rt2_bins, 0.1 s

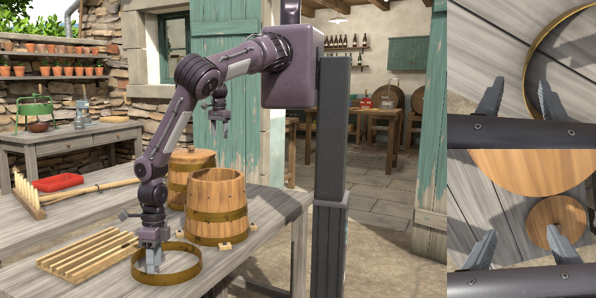R 446 -278 312, 0 0 -100, 92 -39 0, 64. L 316 519 63, -2 8 -100, 22 -97 -9, 44. Base. Camera -246 1355 594, 37 -91 -19, -93 -38 -1

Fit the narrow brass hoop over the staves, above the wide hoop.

0 128 128 128 128 128 128 106 127 128 124 128 128 128 153 128 128 128
